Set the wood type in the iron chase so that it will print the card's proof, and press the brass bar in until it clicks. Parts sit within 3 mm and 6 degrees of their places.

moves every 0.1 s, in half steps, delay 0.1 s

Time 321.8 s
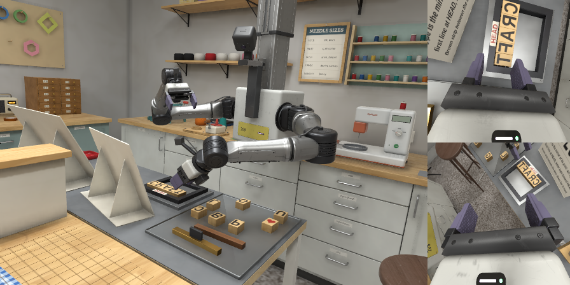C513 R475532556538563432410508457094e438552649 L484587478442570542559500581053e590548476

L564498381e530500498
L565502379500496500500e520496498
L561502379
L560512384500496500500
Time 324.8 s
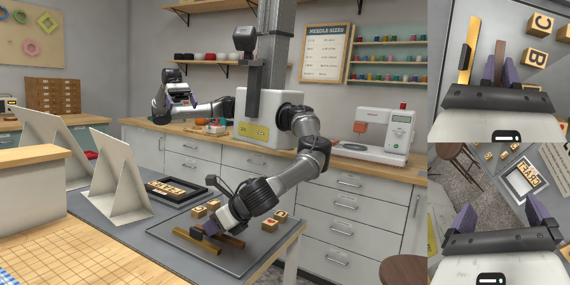C513 R475532556538563432410508457094e438552649 L506601435441569541557500582017e585556478

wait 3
L500494500
L500484500
L500464500
L498448500
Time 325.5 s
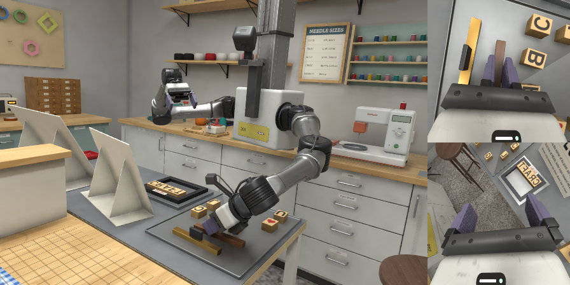C513 R475532556538563432410508457094e438552649 L506599435441569541557500582017e586554478

L497438505
L493438514
L483452538500502500500
L470472563e532480496
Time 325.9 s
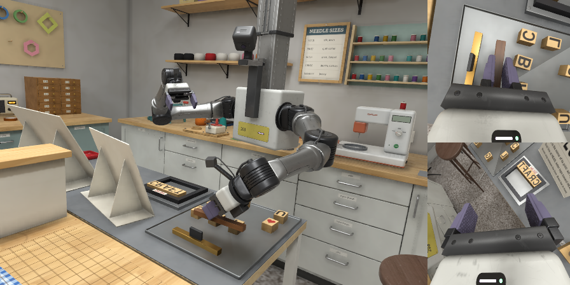C513 R475532556538563432410508457094e438552649 L505588436441570541556500583017e589550477

L454488595
L445496613
L440500624502502500500
L440500626
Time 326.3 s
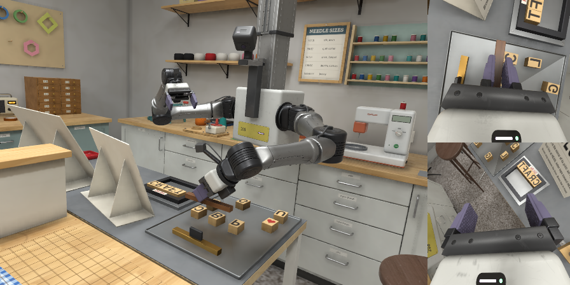C513 R475532556538563432410508457094e438552649 L495585457441570541557500582017e595547476

L438498627500502500500
L438498627e470494502
L438500627500502500500e460490504
L440504624e450492506
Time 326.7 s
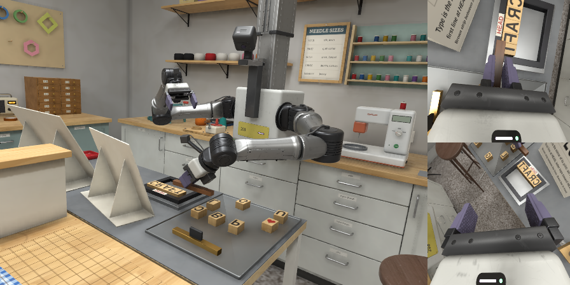C513 R475532556538563432410508457094e438552649 L483585484442570542558500581017e589546476

L443516620500502500500e445498509
L447526609500502502500e443502512
L459536582e453508511
L474542554500502500500e463512510
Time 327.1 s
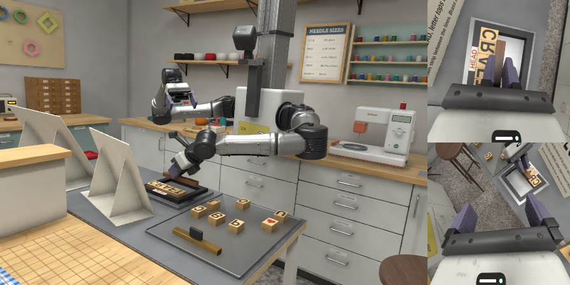C513 R475532556538563432410508457094e438552649 L471588508442569542559500581017e577546479

L489532527
L498518509
hold
L500504498
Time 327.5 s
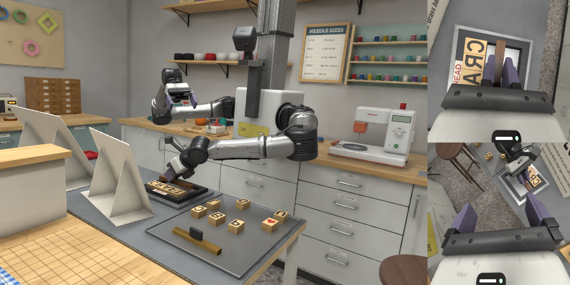C513 R475532556538563432410508457094e438552649 L469594513442570543560500580017e575548479

hold
hold
hold
L502502500
L502506500
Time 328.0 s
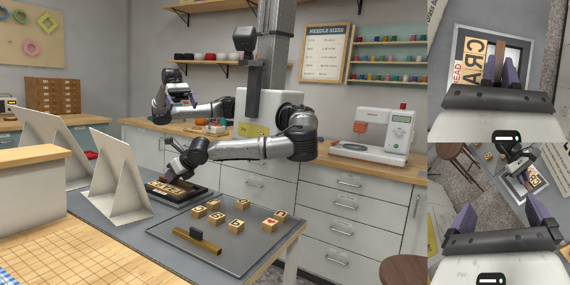C513 R475532556538563432410508457094e438552649 L469594513442570543560500580017e575548479

L500512500
L500516500
L500518500
L500516500
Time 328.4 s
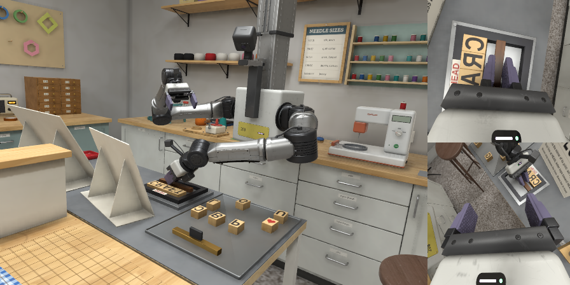C513 R475532556538563432410508457094e438552649 L469597513442570543560500580017e575550480

L500514500
L500508500
L500504500500500500510
L500500500500500500506
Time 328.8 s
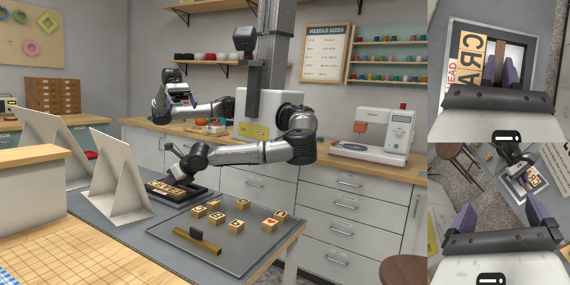C513 R475532556538563432410508457094e438552649 L469599513442570543560500580017e575551480

hold
hold
hold
hold
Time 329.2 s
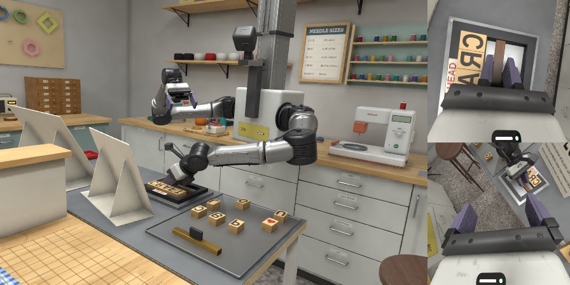C513 R475532556538563432410508457094e438552649 L469599513442570543560500580023e575551480

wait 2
L500494500
L500488500
L500480500
L504478501
